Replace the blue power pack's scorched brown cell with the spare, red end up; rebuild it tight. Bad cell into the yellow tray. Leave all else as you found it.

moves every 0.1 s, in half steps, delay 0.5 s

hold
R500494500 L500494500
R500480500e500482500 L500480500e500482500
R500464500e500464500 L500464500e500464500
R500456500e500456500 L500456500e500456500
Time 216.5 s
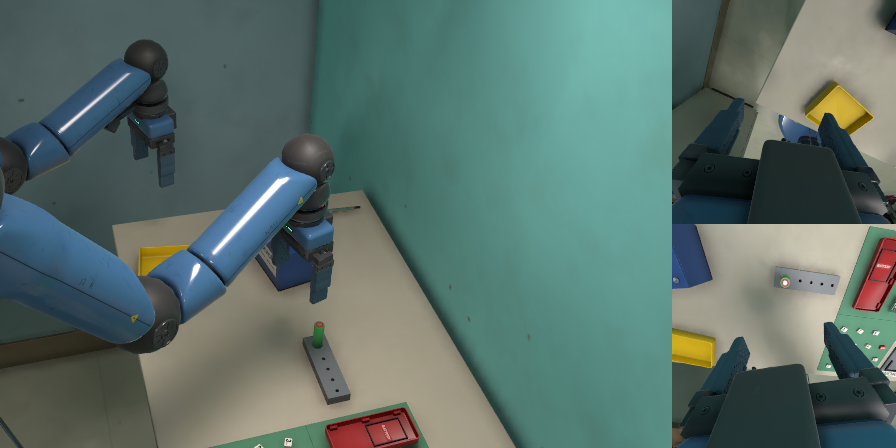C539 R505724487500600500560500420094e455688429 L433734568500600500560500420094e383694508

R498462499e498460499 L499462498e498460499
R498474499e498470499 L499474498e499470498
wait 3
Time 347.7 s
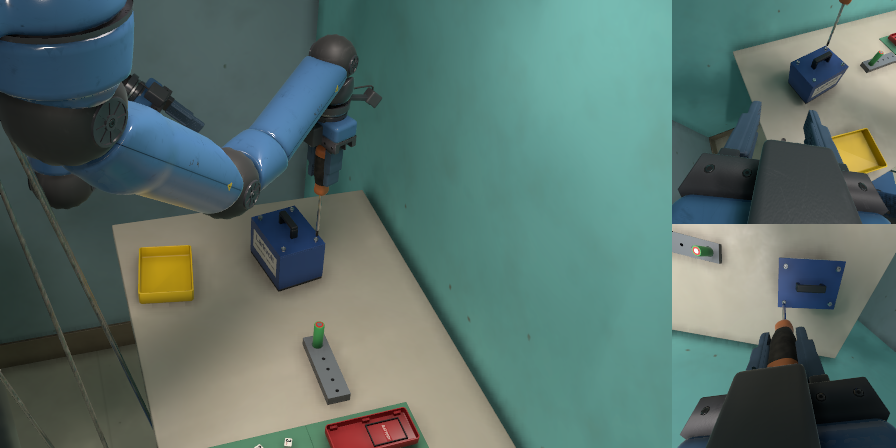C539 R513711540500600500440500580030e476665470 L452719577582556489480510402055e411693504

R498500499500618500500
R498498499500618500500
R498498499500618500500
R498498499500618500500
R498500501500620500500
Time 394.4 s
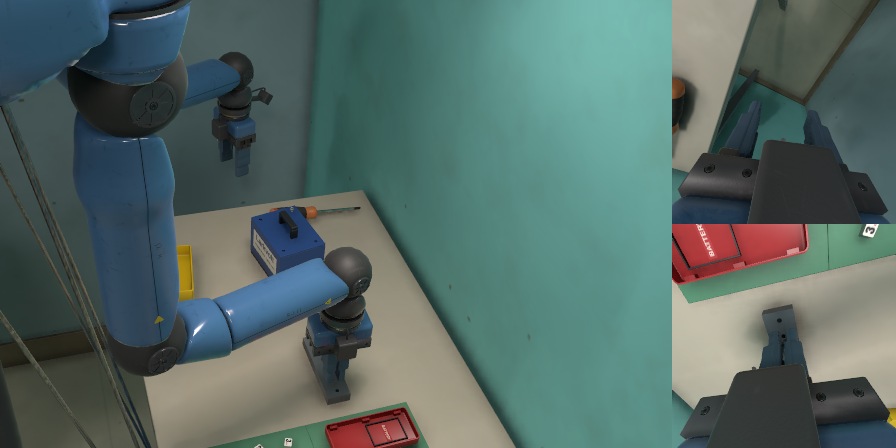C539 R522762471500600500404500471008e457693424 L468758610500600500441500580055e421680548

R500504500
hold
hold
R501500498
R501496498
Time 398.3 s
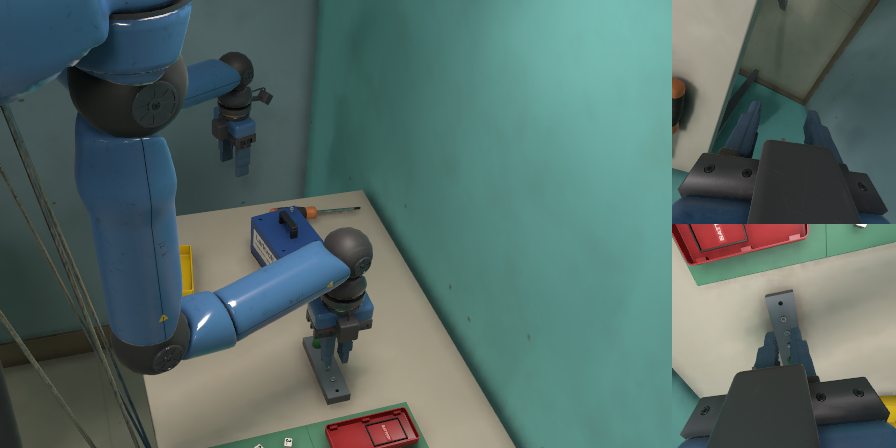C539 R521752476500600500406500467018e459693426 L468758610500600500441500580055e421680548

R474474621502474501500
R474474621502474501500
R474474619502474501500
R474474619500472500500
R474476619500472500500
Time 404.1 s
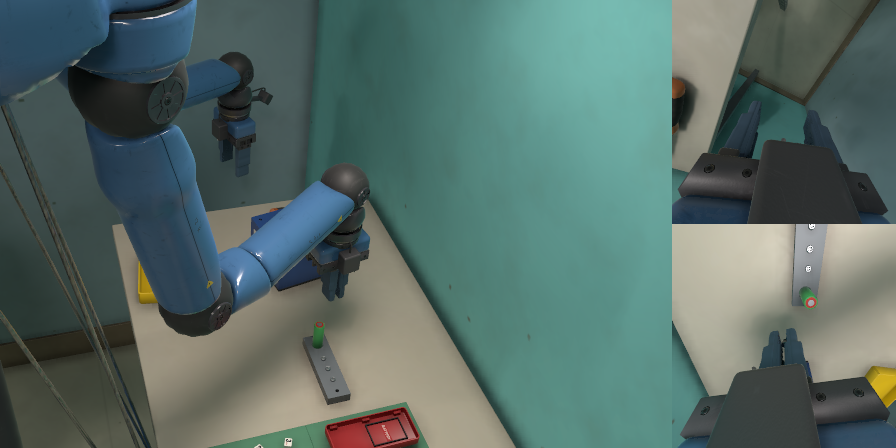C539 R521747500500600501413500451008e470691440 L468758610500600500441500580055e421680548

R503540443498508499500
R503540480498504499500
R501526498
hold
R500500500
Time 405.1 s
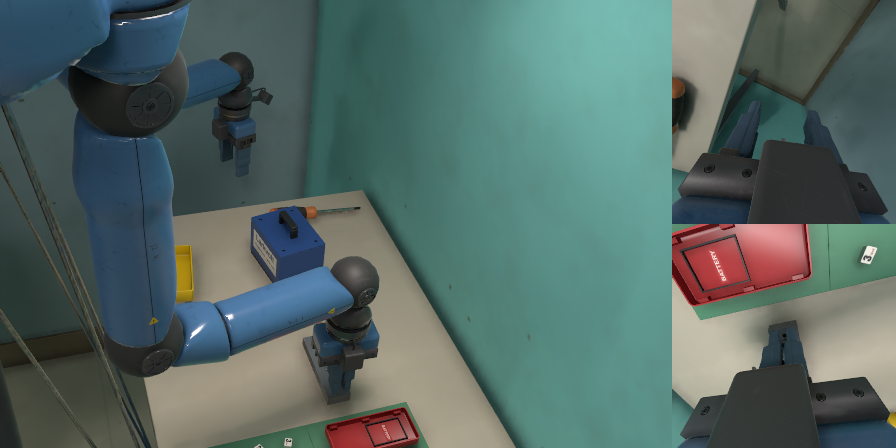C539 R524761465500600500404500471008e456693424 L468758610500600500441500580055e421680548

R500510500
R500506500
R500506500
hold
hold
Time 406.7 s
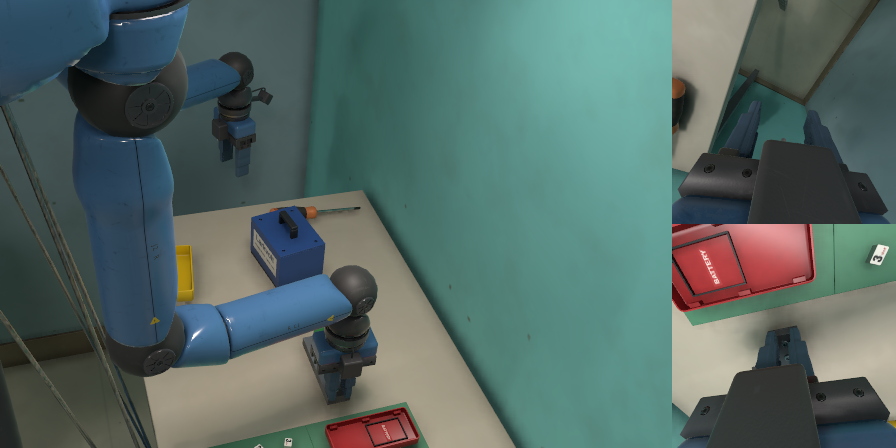C539 R524765465500600500404500471018e457693424 L468758610500600500441500580055e421680548

R500444515500478500500
R500448525500460500500
R501464535500444500500
R501480544500432500500
R500488546500428500500
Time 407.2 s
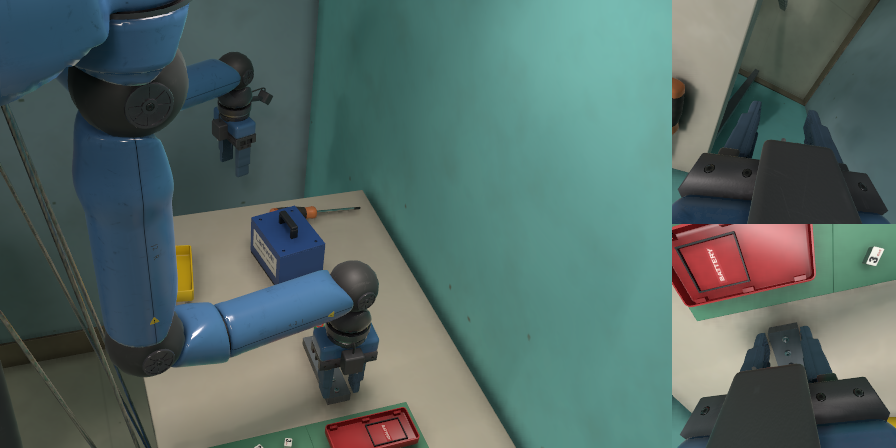C539 R524762465500600500405500469040e457693424 L468758610500600500441500580055e421680548

R500488546500426500500
R500486546500426500500
R498488545500428500500
R498488547500428500500
R495486550499426502500
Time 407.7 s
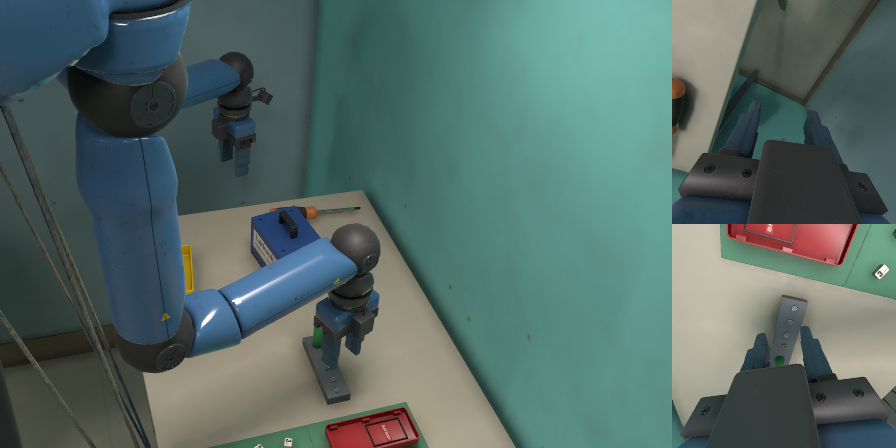C539 R524752473500600500425500433040e459693426 L468758610500600500441500580055e421680548

R492486554499426502500
R489488557502426501500
R485486558502426501500
R482486561500426500500
R479486565500428500500
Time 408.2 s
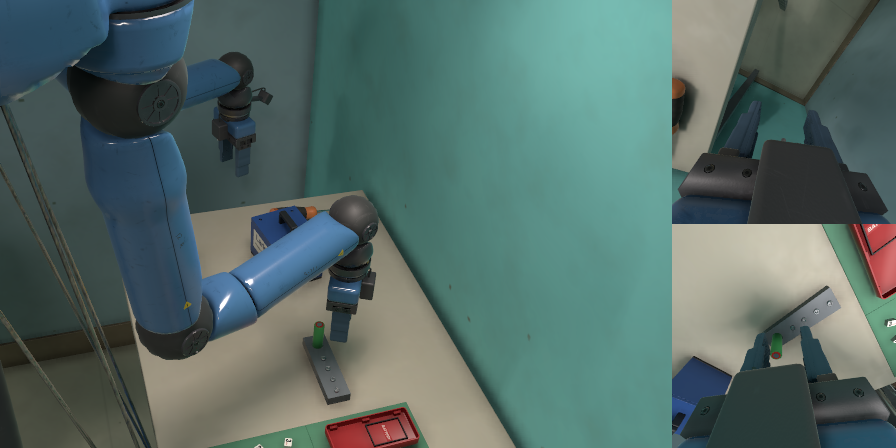C539 R524748487501600500493500400040e465693431 L468758610500600500441500580055e421680548

R476486566500428500500
R473486569500426500500
R470486575501426502500
R465486578501426502500
R462484579500426500500
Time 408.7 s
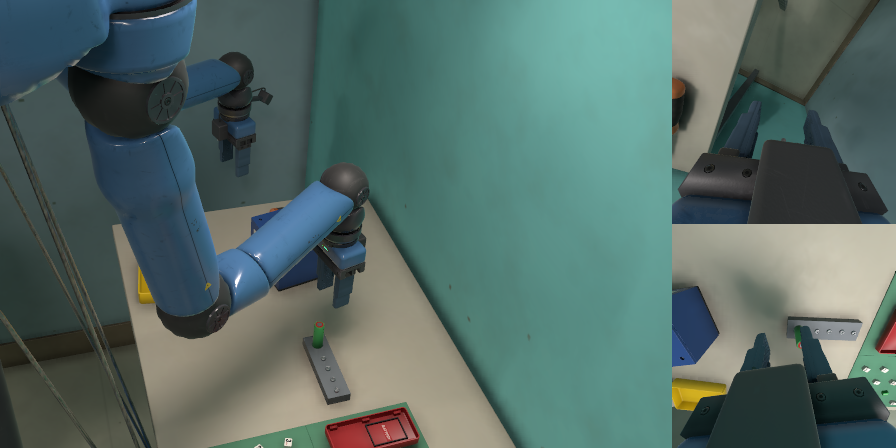C539 R520745503500600500559500420040e470691439 L468758610500600500441500580055e421680548

R460484580500426500500
R460484580502428501500
R460486578502430501500
R464486571500436500500
R473488553500454500500
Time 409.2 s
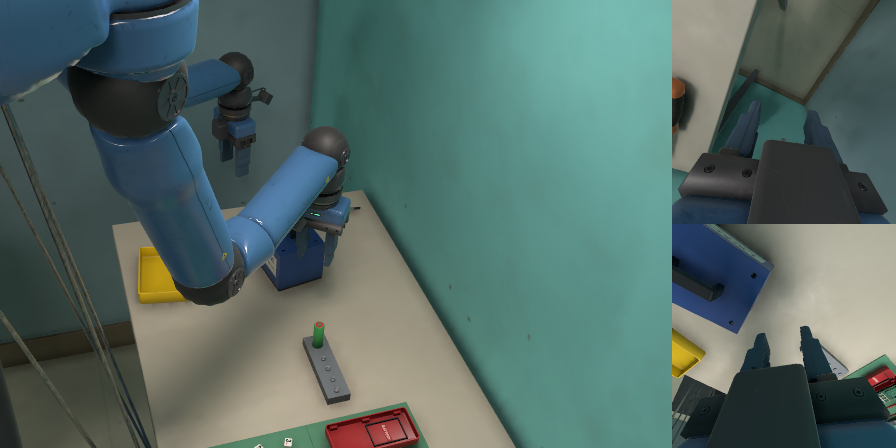C539 R511741523500600500597500477040e473688452 L468758610500600500441500580055e421680548

R483494533502470501500
R492498514502486501500
hold
R501498498500500500500
hold
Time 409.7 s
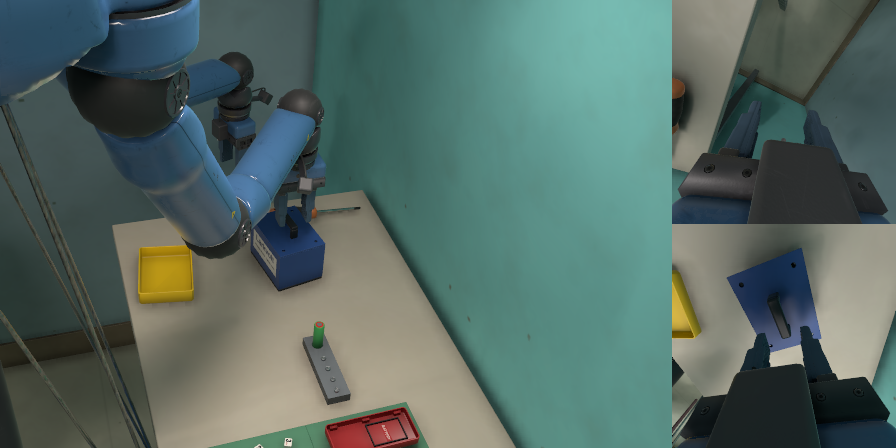C539 R500737544500600499592500540040e474681468 L468758610500600500441500580055e421680548

R500502500
R500514500
R500526500
R500534500
R500536500
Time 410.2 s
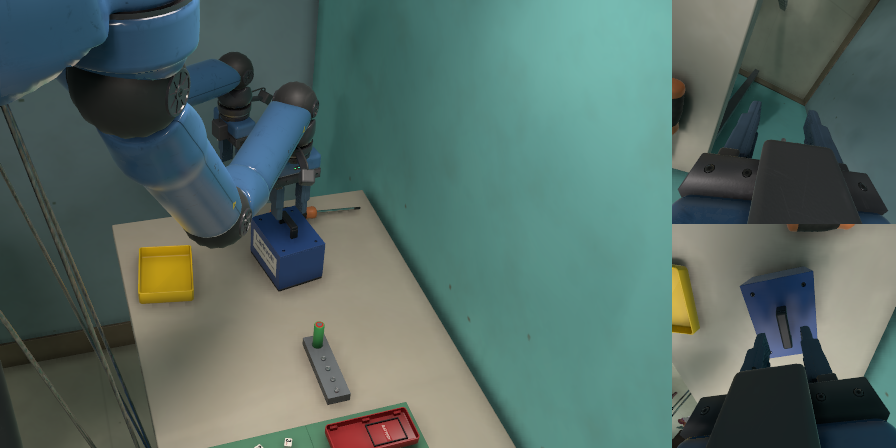C539 R499737547500600500587500549040e474679471 L468758610500600500441500580055e421680548

R500530500
R500520500
hold
R501502498
R501500498500500500460
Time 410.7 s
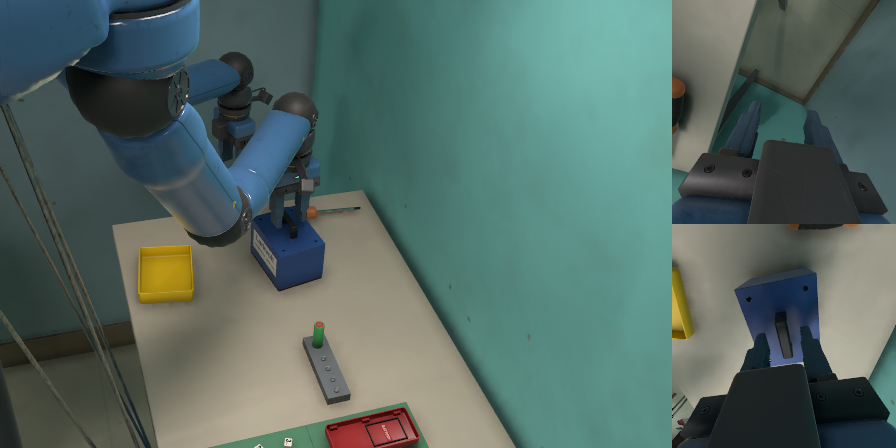C539 R499743547500600500587500549040e474679471 L468758610500600500441500580055e421680548

hold
hold
hold
hold
hold
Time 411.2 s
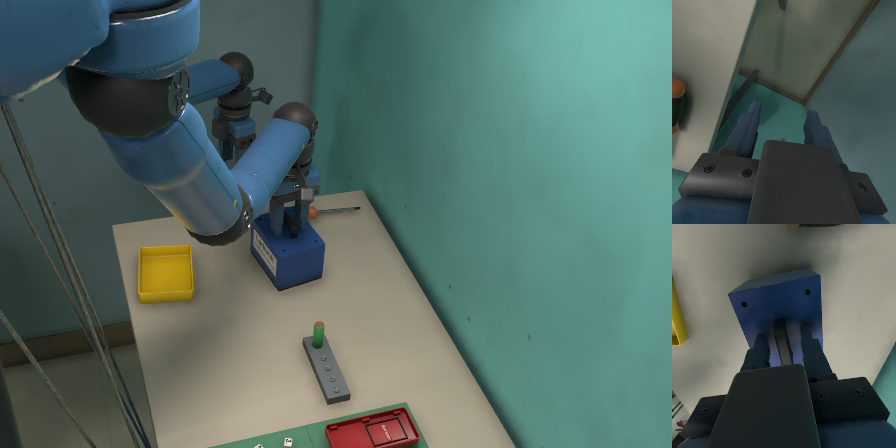C539 R499747547500600500587500549040e474679472 L468758610500600500441500580055e421680548

hold
hold
R498488499
R498476499
R500456500
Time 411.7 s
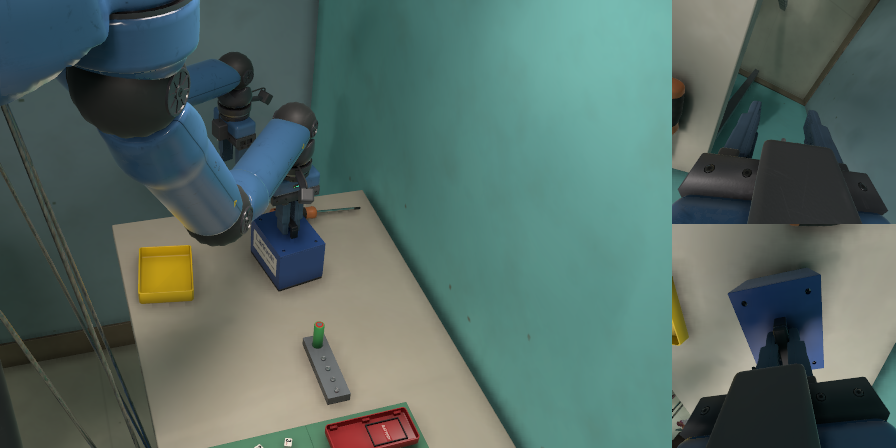C539 R499747547500600500587500549013e474679472 L468758610500600500441500580055e421680548

R500436500
R500424500
R500422500
R502418501
R506418500
R520434493
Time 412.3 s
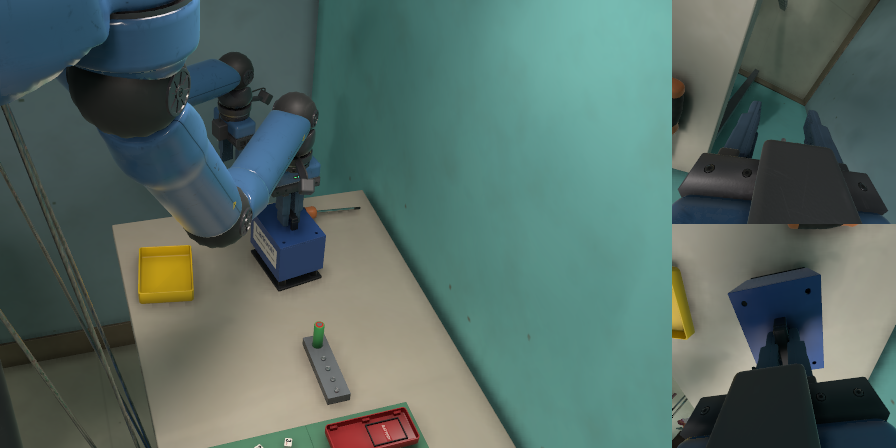C539 R499740547500600500587500549013e474679471 L468758610500600500441500580055e421680548

R539454487
R561484481
R578510477
R590528472
R596534472
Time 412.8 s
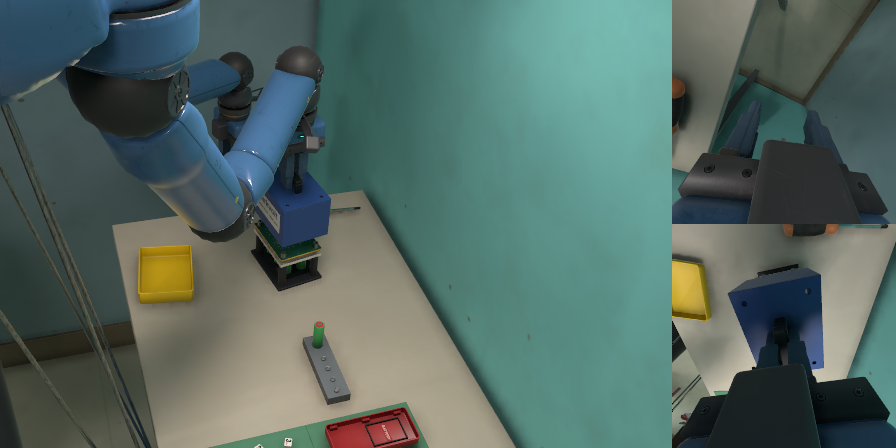C539 R500720547500600500587500549013e474678473 L468758610500600500441500580055e421680548

R596536472
R595536471501498498500
R588540472
R581544476
R563554482
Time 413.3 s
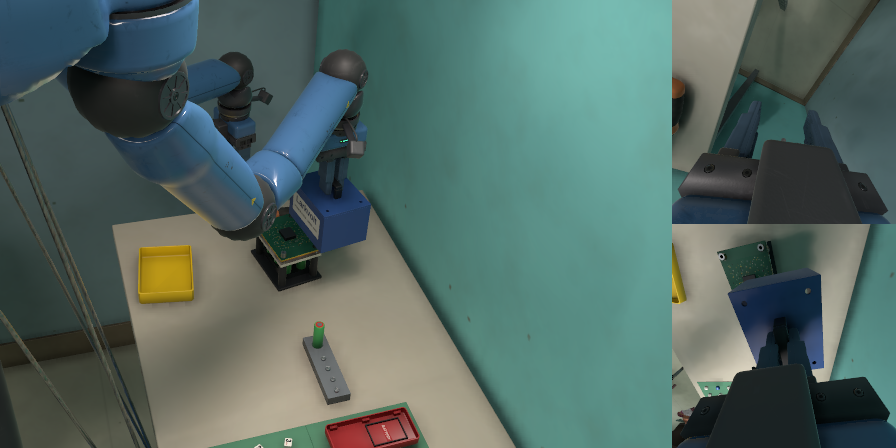C539 R520719541499600500587501549013e482676472 L468758610500600500441500580055e421680548

R542562489
R520564493
R507558498
R500544500
R498530501
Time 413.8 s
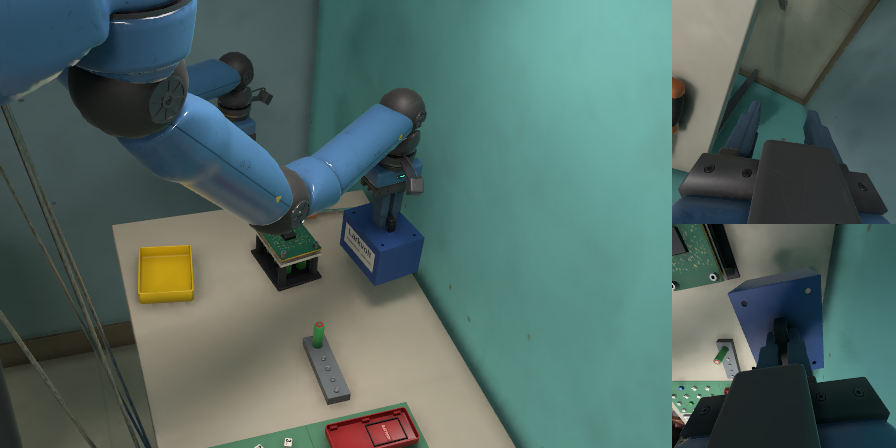C539 R544731534500600500587500549013e494672471 L468758610500600500441500580055e421680548

R498520499
R498512499500500500527
hold
hold
hold
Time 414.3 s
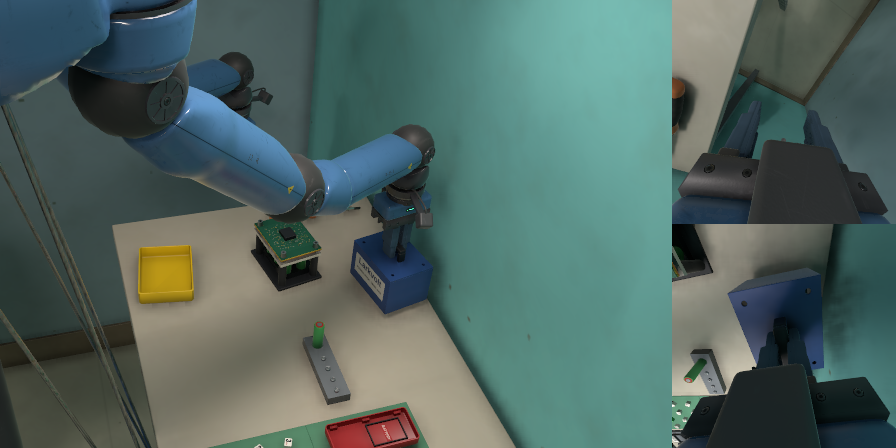C539 R549746533500600500587500549013e499668473 L468758610500600500441500580055e421680548

hold
hold
hold
hold
R500482500 L500498494500512500468
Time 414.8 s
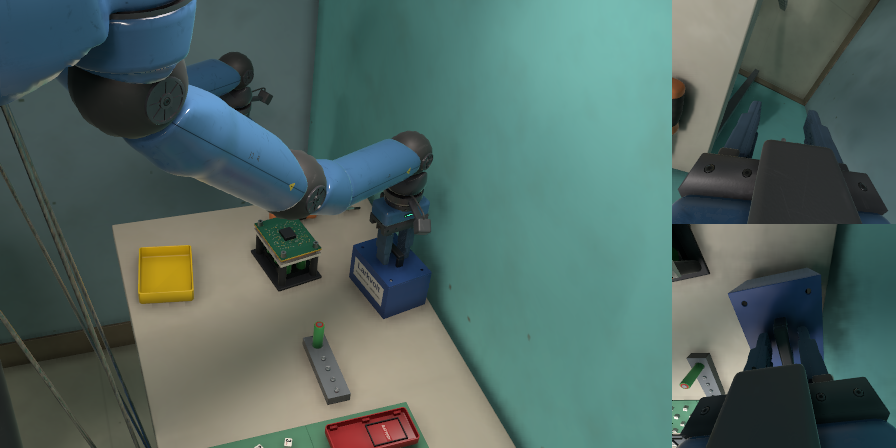C539 R549748533500600500587500549040e499667474 L468758610500600500441500580055e421680548

R498460499500500500540 L497496487500524500500
R494436500500500500540 L496494476500542500500
R484424500500500500540 L494492467500560500500
R465442501500500500540 L493492463500570500500
R439476502499500502540 L494492461500572500500
R416508513499500502537 L494492461500574500500
R398528525 L494492461500576500500
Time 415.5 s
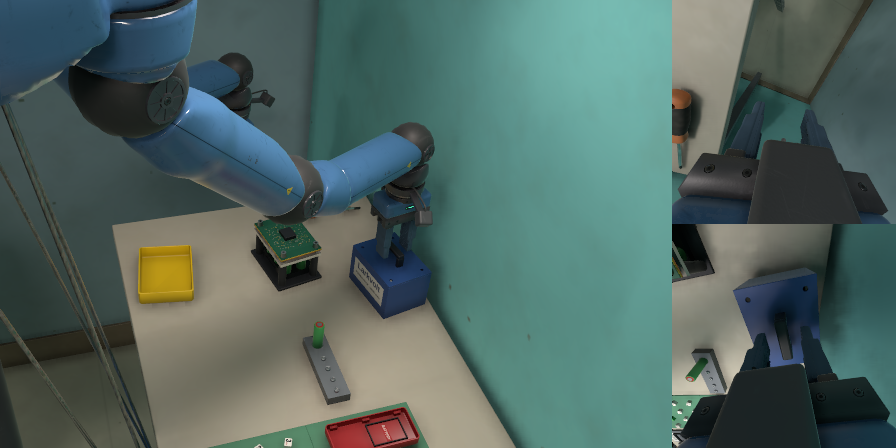C539 R548743533500600500587500549040e498668473 L467758608500600500451500587040e420681547

R387532534 L493492463500576500500
R385528542 L494492461498574501500
R387524542500502500500 L494490461500574500500
R397522539 L494490461500576500500
R424516529 L494492461500576500500
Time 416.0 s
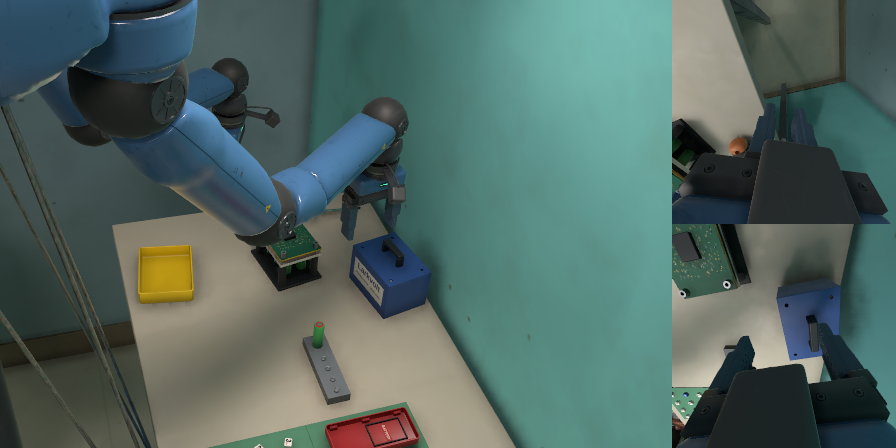C539 R533735535500600500587500549084e490676469 L466756598500600500516500599023e415686538

R452508518 L494492461500574500500
R479502509 L496492462499574502500
R495502503 L496492462499574502500
L494490461500574500500
L494490461500576500500
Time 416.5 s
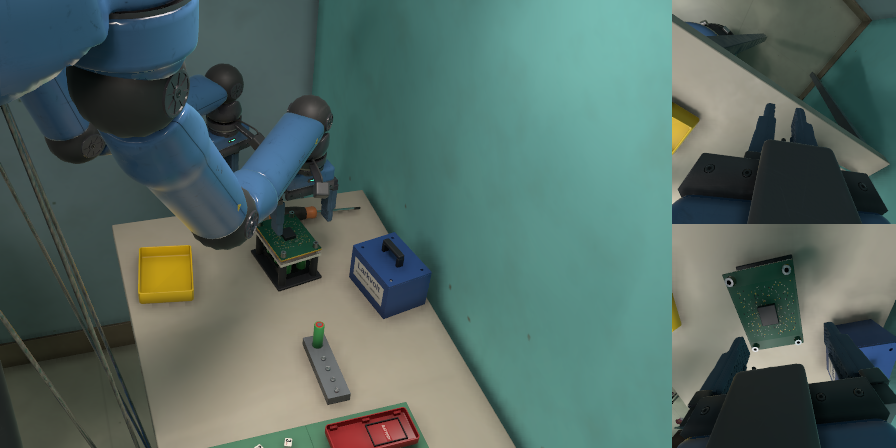C539 R503742545500600500587500549094e476679470 L464753588500600500577500564023e410690530

L494492461498576499500
L494492461498574499500
L494492461500574500500
L494492461500574500500
L495492464499572502500
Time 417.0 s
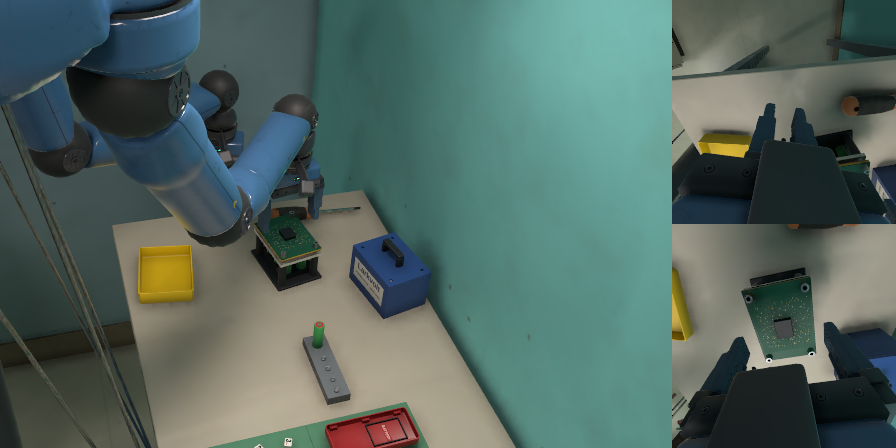C539 R499743547500600500587500549094e474679471 L463751577500600501600500498023e405692523

L495492465499566502500
L497494474500550500500
L498496485500532500500
L498498493500514500500
hold
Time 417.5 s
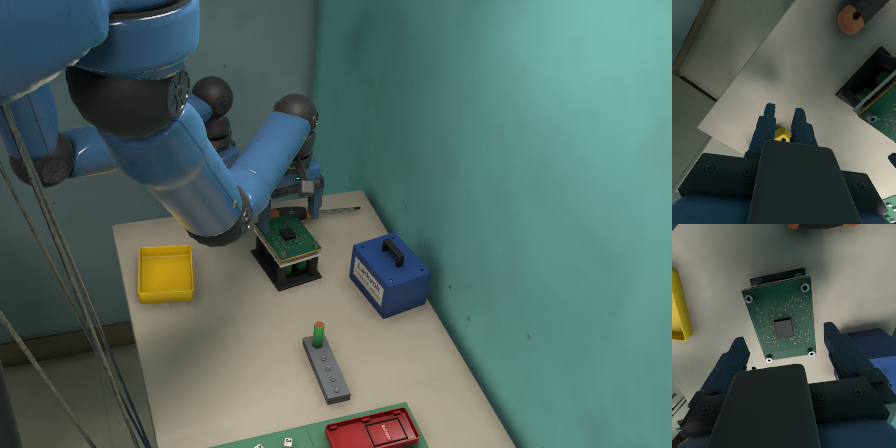C539 R499743547500600500587500549094e474679471 L462749566500600500575500433023e400693516

hold
hold
R500512500
R500526500
R500536500
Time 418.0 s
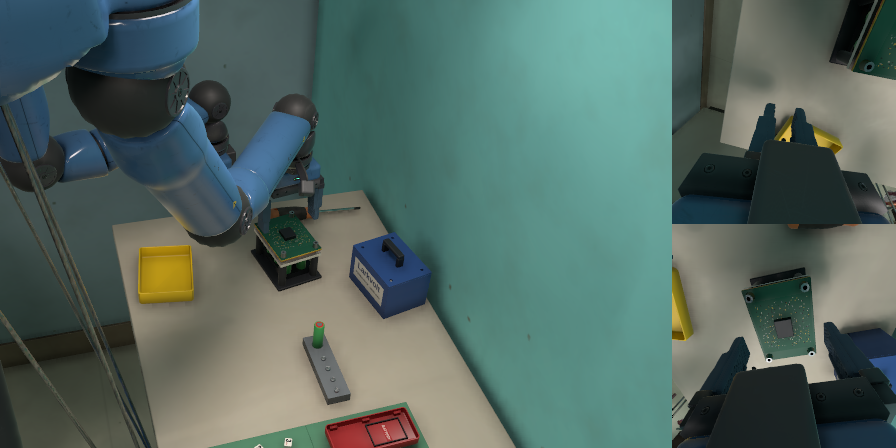C539 R499743547500600500587500549094e474679471 L461748561500600500548500412023e397693514

R500538500
R500530500
R500518500
R500508500
hold
hold
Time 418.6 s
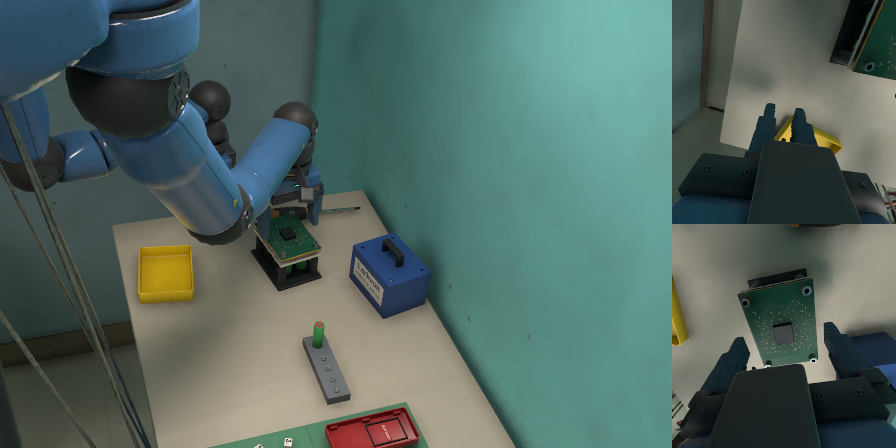C539 R499748547500600500587500549094e474679472 L461748561500600500549500413023e397693514

R498498499500498500460
R498500499500498500460
R500500500500500500460
hold
R500498500500500500460
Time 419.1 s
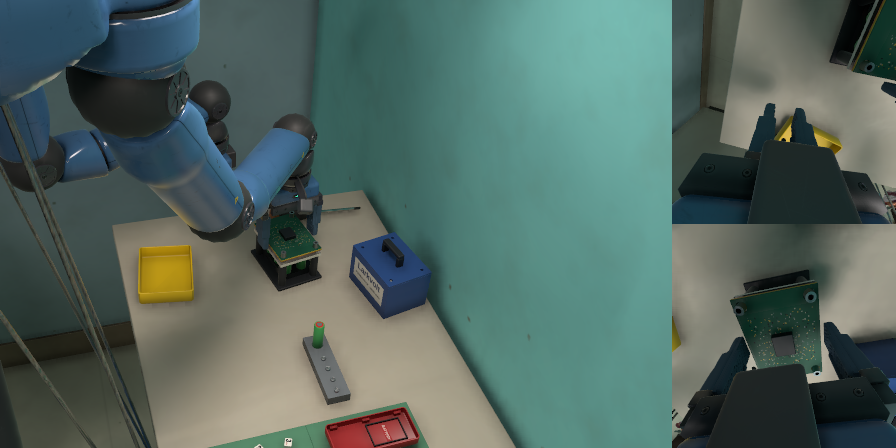C539 R499752547500600500587500549094e474678473 L461748561500600500549500413023e397693514

R500498500500500500490
R500498500500500500490
R500498500500500500490
hold
hold
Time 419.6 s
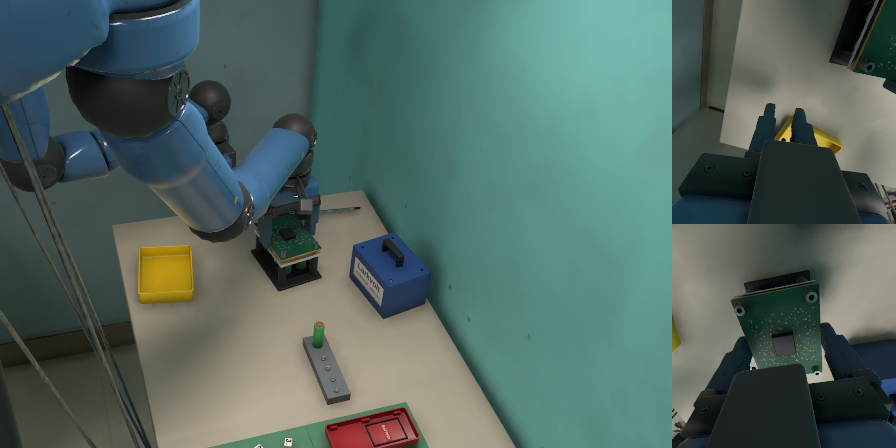C539 R499753547500600500587500549085e474678473 L461748561500600500549500413023e397693514

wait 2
R500492500 L500498500
R500484500
R500470500
R499458498
R498442493
R493436486
R486448467
R477470446500500500500
R470498426
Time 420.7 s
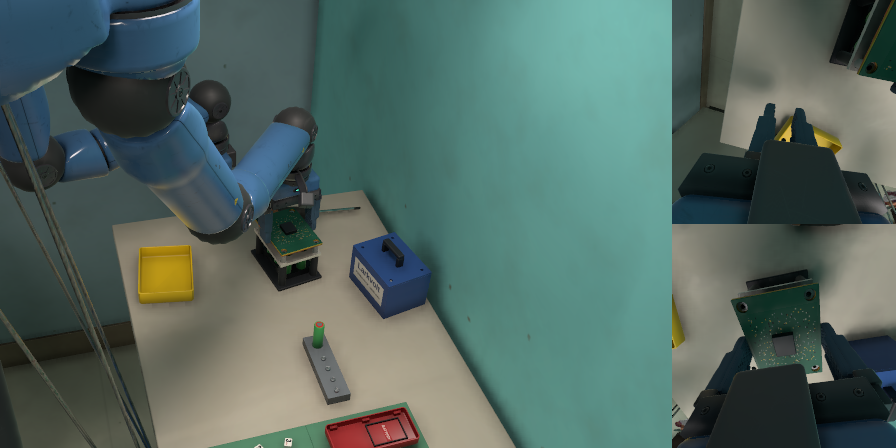C539 R499748547500600500587500549085e474679472 L461747561500600500549500413023e397693514

R464520410
R460532402
R461538407
R463550422
R466566439
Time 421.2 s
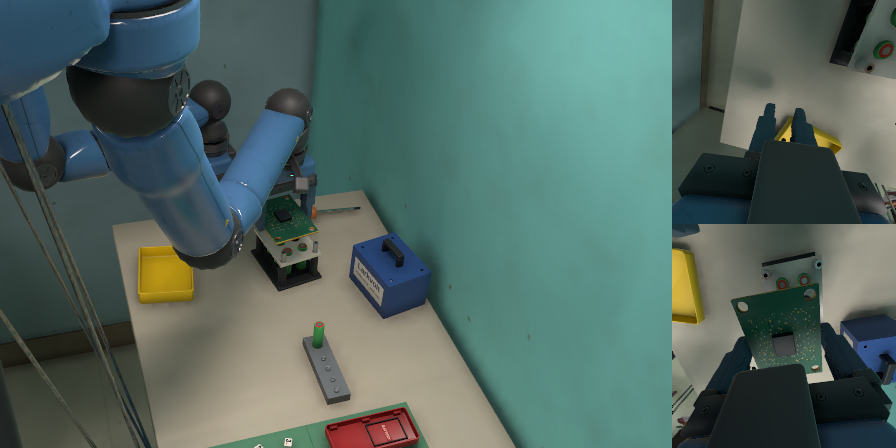C539 R496736538500600500587500549085e471683464 L461747562500600500549500413023e397693514

R475580462
R483588479
R490578491
R497558497
R500536500
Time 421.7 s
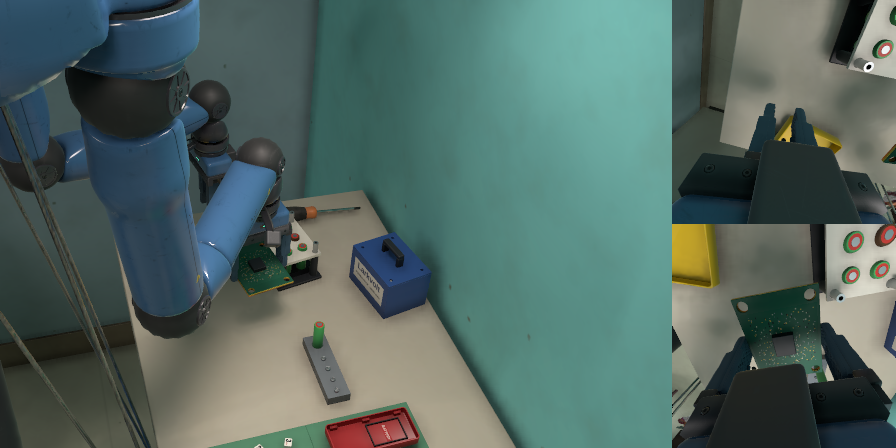C539 R486747514500600500587500549085e463692440 L461747561500600500549500413023e397693514

R500518500
R500506500
R500500500
hold
hold
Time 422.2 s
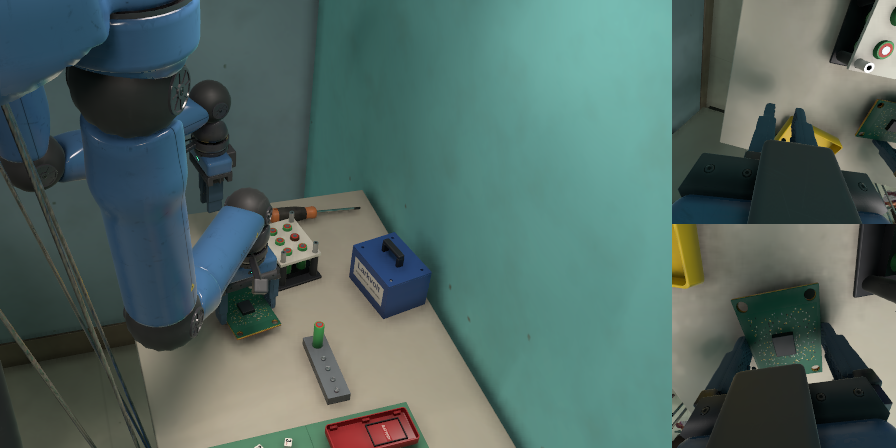C539 R482768510500600500587500549085e461693435 L461747562500600500549500413023e397693514

R500500500
R500504500500500500510
hold
hold
hold
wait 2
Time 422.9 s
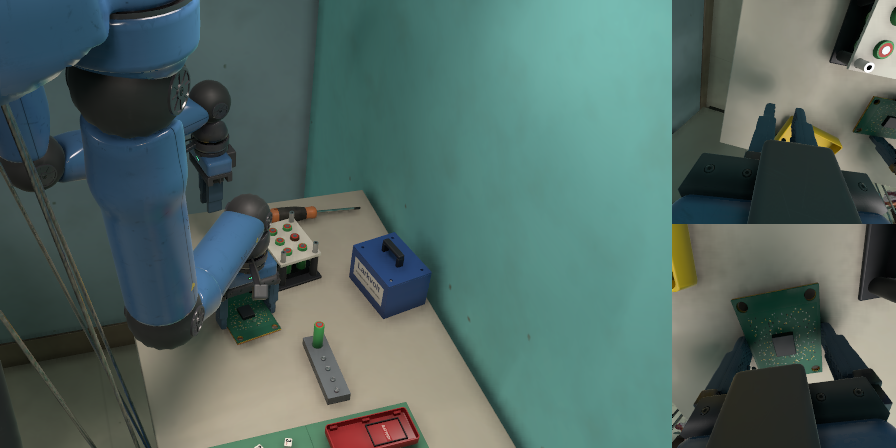C539 R482770510500600500587500549085e461693435 L461747561500600500549500413023e397693514

R500482500 L523486492
R504460501502500501500 L550474484
R515438506511500505500 L577482477
R528426512518500511500 L595496469
R547430519528500518500 L604500468
R561442529541500523500 L604502468
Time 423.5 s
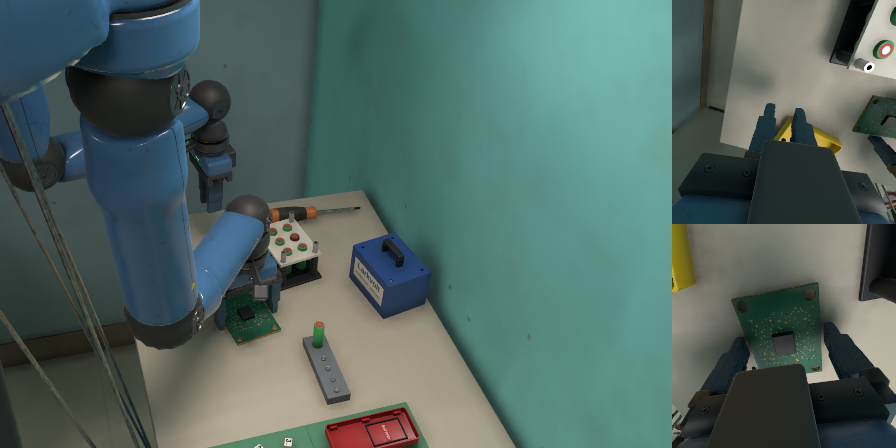C539 R482770510500600500587500549094e461693435 L461747561500600500549500413023e397693514

R568456541551500528500 L597502470
R566462557556500529500 L586502473
R553462574558500530500 L563500482
R534464583556500529500 L536500489
R516476581551500528500 L516500496
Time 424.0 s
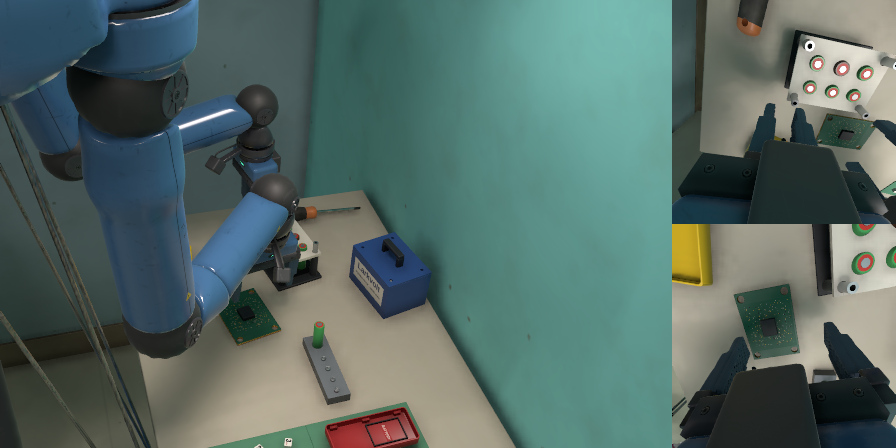C539 R490752514489598518587501549094e461693432 L485744554499600500549501413023e411691520

R501492566543502524500
R496500538526502513500
hold
R496500501
hold
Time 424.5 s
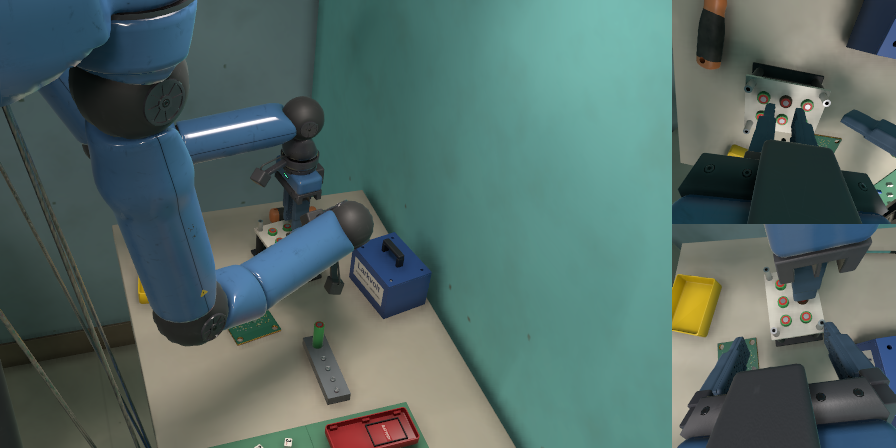C539 R504742532464570562587500550094e469692437 L503745549499600500549501413023e427686523

hold
hold
R493514511 L501516498
R488526522 L501530498
R488532524 L501534498
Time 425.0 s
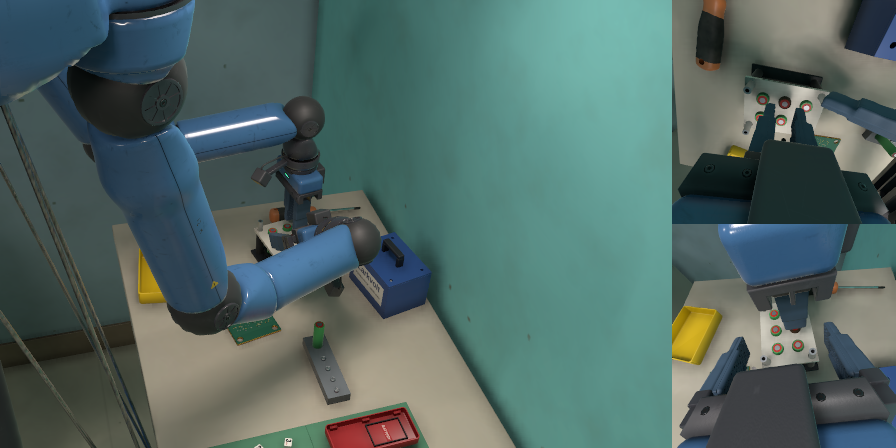C539 R504742539460556572587500549094e473691441 L503745549500600500549500413023e427686523

R489536520 L500530500
R489536518 L500522500
R492530514 L500514500
R494522509
R496514507
hold
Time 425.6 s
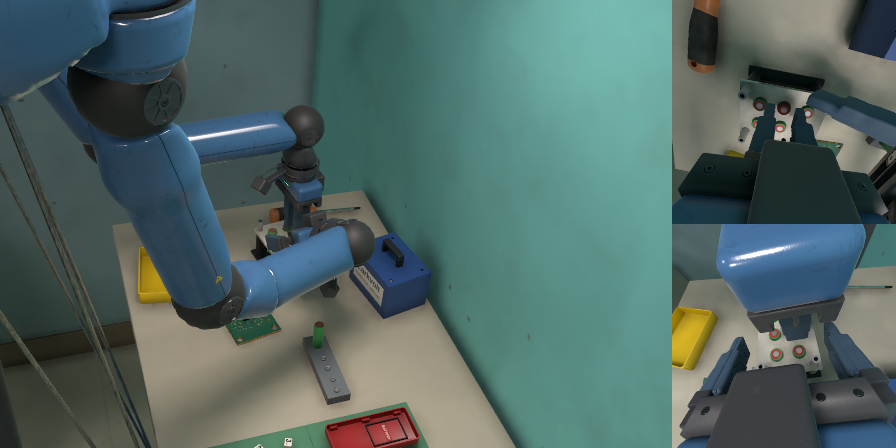C539 R502747543459556572587500549094e475690443 L503750549500600500549500413023e427685523

hold
hold
R499500498500500500460 L500500500500500500477
R498500499500500500460
R500500500500500500460
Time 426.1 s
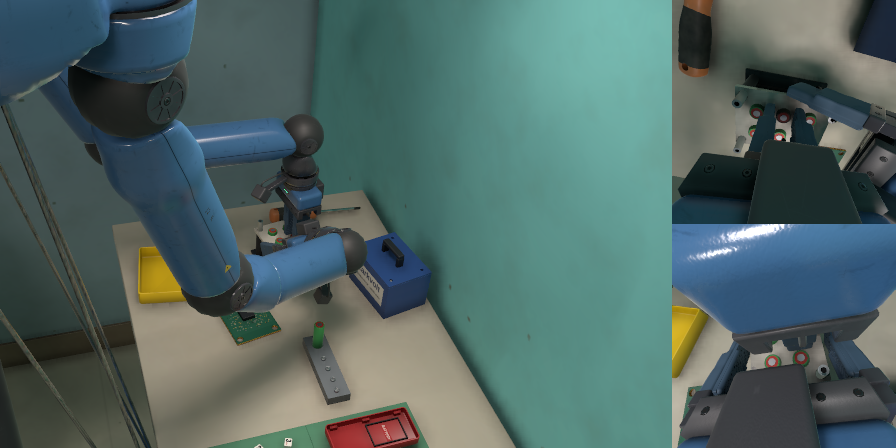C539 R500754546459556572587500549094e477688448 L503754549500600500549500413023e428685523

hold
hold
R500498500500500500460
R500498500500500500490
R500500500500500500490
R500500500500500500490
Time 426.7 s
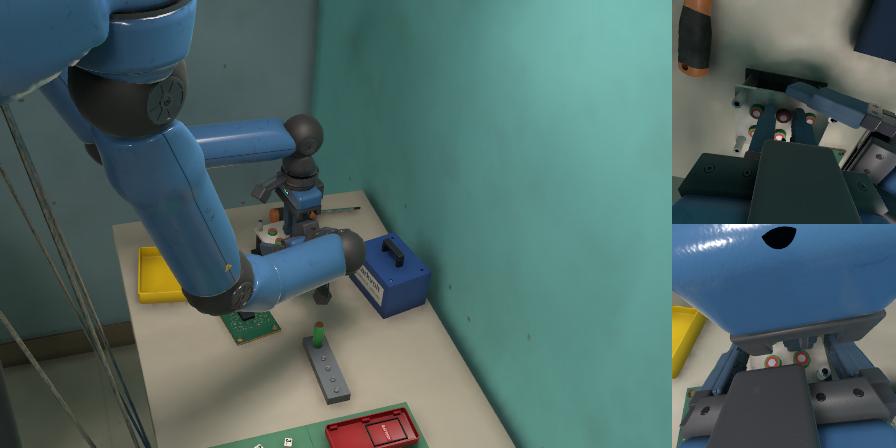C539 R499755546460556572587500549094e477688448 L503754549500600500549500413020e428685523

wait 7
R498504499 L498496499
R498506499 L498494499
R499508498 L500488500
R499510498 L500480500
L500474500
R501512498 L500476500
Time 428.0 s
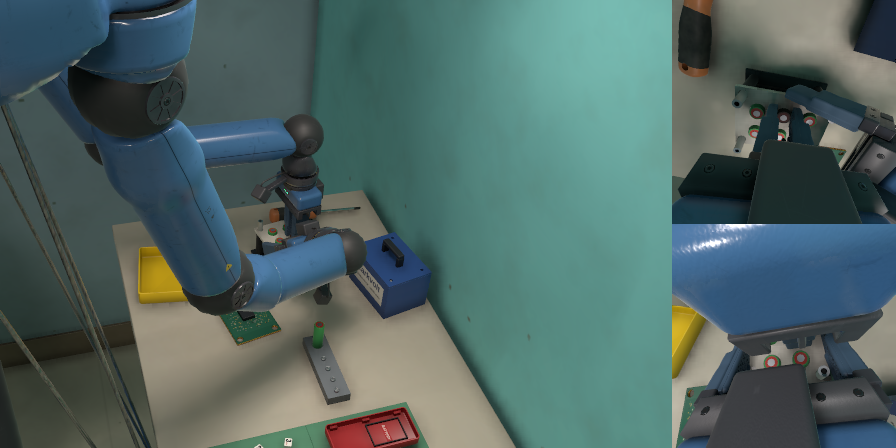C539 R500755546460556572587500549085e477688448 L503754549500600500549500413017e428685523

L500486500
hold
hold
R502502501500500500500
hold
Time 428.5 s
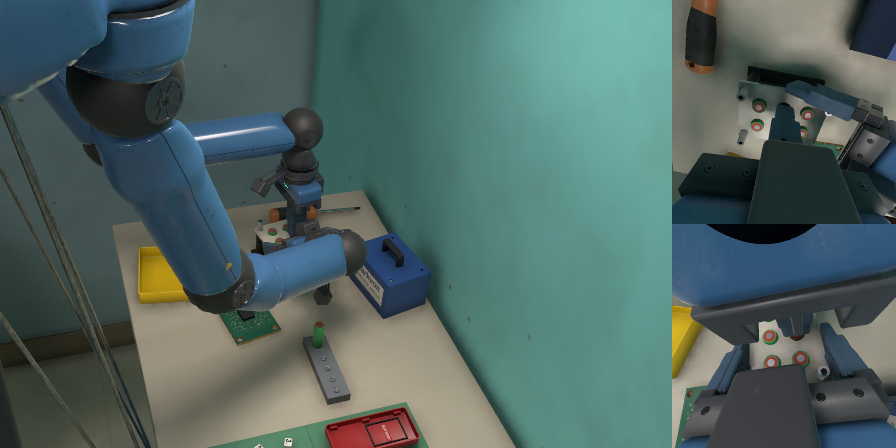C539 R500755546459556572587500549085e477688448 L502750549500600500549500413000e427685523

hold
hold
hold
hold
R500500500500500500510 L500500500500500500522
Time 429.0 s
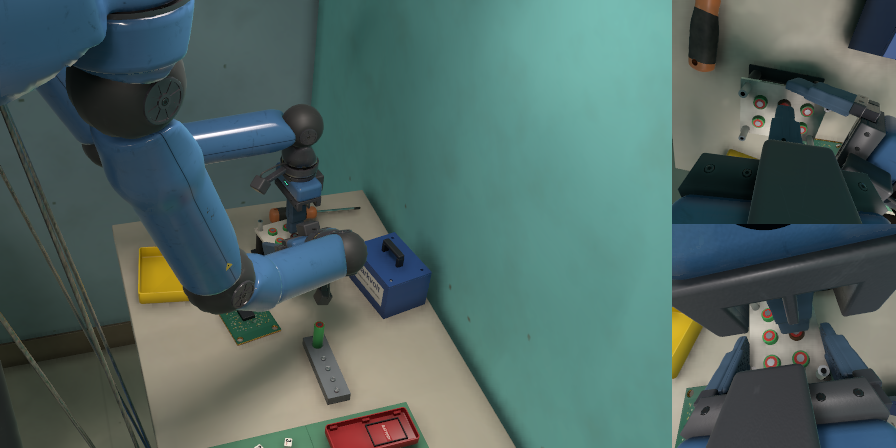C539 R500755546459556572587500549085e477688448 L502749549500600500549500413000e427686523

hold
hold
hold
hold
hold
L500496500
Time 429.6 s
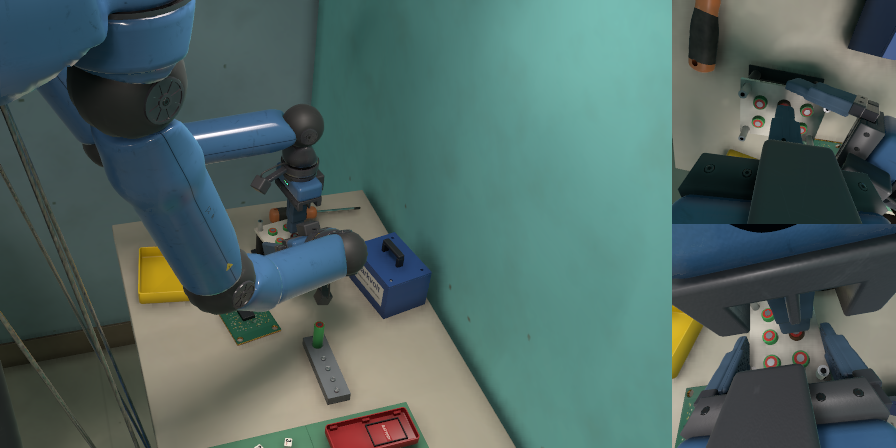C539 R500755546459556572587500549085e477688448 L503748549500600500549500413000e427686523

L498478499
L494464498
L486480492
L478502488
R501494496 L484508492
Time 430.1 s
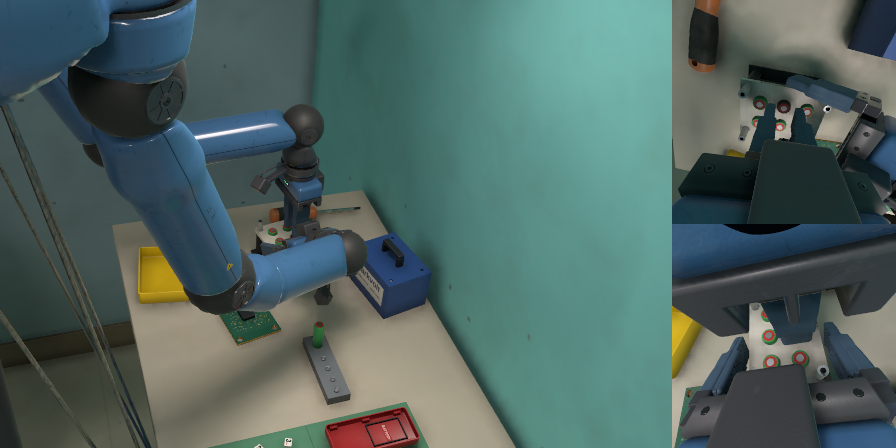C539 R500755546459556572587500549094e477688448 L503749549500600500549500413022e427686523

R505486491
R508474484
R512462476
R516452471
R514450471498500499500
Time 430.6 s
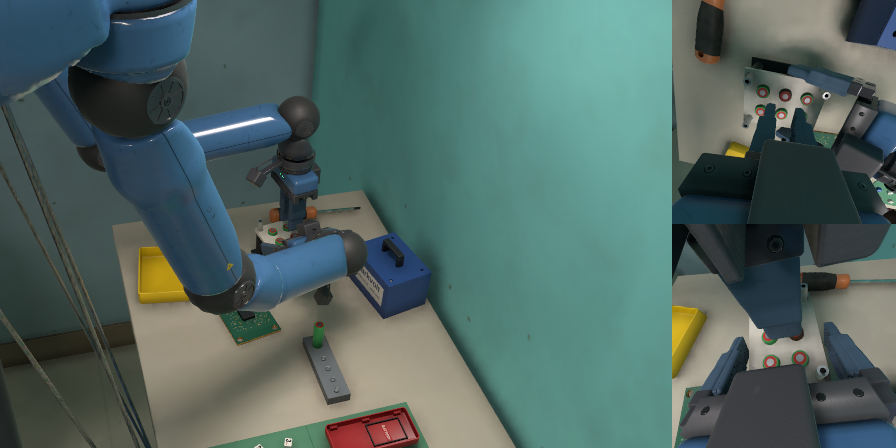C539 R500755546459556572587500549094e477688448 L500744547500600500549500413022e424687521

R508468484
R502490494
hold
hold
L515500506
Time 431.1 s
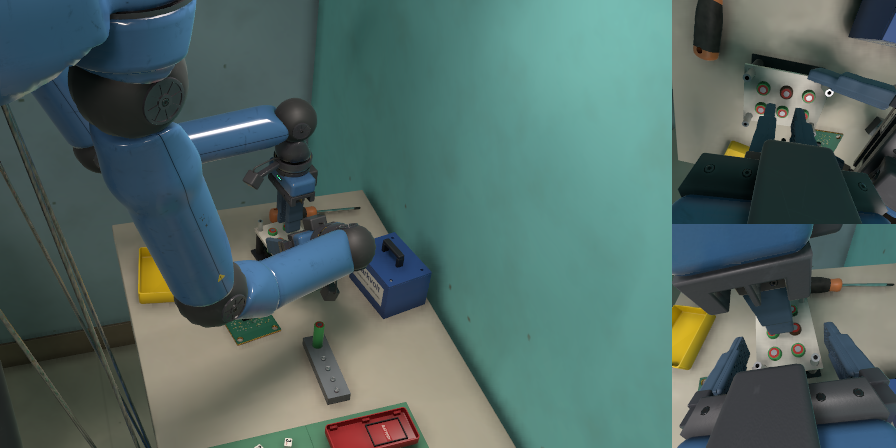C539 R503746541459556572587500549094e474690443 L499745547500600500549500413022e424687521

R499500502502502501500 L526500513
L518500509
R500500500 L505500503
hold
hold
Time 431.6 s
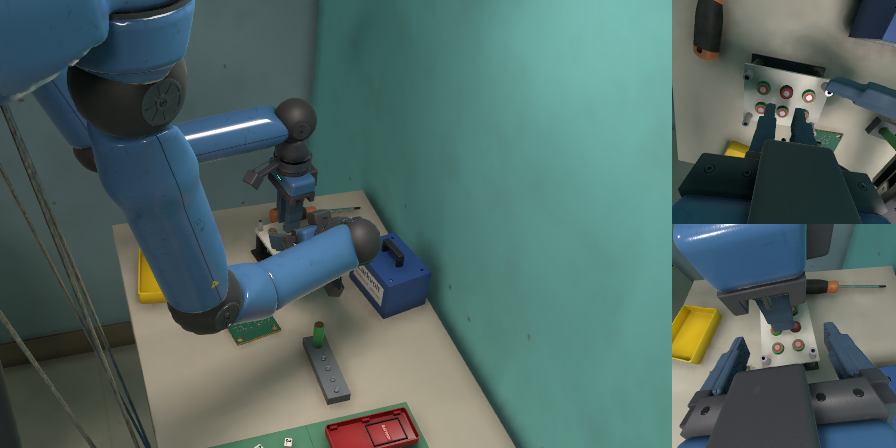C539 R504742539459556572587500549094e473691441 L499745547500600500549500413022e424687521

hold
hold
L498500499
hold
hold
